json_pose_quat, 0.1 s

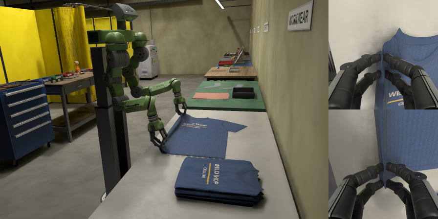R 379 -348 852, 22 0 -97, 97 1 22, 1, tips 18 -5 146, 18 12 147, -18 10 147, -18 -6 146. L 381 256 850, 23 0 -97, 97 0 23, 1, tips 18 6 146, 18 -10 146, -18 -9 147, -18 7 147. Base. Camera 805 -1618 1448, -28 92 -28, 96 28 -5
{"right": {"position": [0.379, -0.348, 0.852], "rotation": [0.080, 0.701, 0.704, 0.080], "gripper": 0.001, "thumb": [0.018, -0.005, 0.146], "index": [0.018, 0.012, 0.147], "middle": [-0.018, 0.010, 0.147], "ring": [-0.018, -0.006, 0.146]}, "left": {"position": [0.381, 0.256, 0.850], "rotation": [0.080, 0.702, 0.703, 0.083], "gripper": 0.001, "thumb": [0.018, 0.006, 0.146], "index": [0.018, -0.010, 0.146], "middle": [-0.018, -0.009, 0.147], "ring": [-0.018, 0.007, 0.147]}, "base": [0.000, 0.000, 0.000]}

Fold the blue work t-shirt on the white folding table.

{"right": {"position": [0.379, -0.348, 0.851], "gripper": 0.000, "thumb": [0.018, 0.018, 0.132], "index": [0.018, -0.025, 0.124], "middle": [-0.018, -0.025, 0.124], "ring": [-0.018, 0.028, 0.123]}, "left": {"rotation": [0.080, 0.702, 0.703, 0.084], "gripper": 0.000, "thumb": [0.018, -0.018, 0.132], "index": [0.018, 0.025, 0.124], "middle": [-0.018, 0.025, 0.124], "ring": [-0.018, -0.028, 0.123]}}
